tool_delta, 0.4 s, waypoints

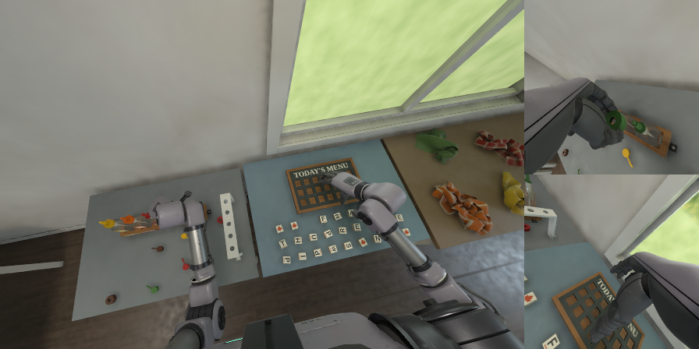R 286 697 196, 0 100 0, -60 0 80, 96, tips 15 -12 123, 26 105 124, 5 106 125, -16 106 122, -40 102 103. L -364 737 137, 0 100 0, 91 0 -42, 30, tips 15 -22 124, 22 -67 126, 5 -67 125, -12 -42 56, -28 -40 51. Base. Camera 1789, 0 93 36, 100 0 0

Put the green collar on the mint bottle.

R501502500500500500500t500500500i500500500r500500500 L501498499500500500485t503478494i499513496m500510496r500501501l500500501 B488485500
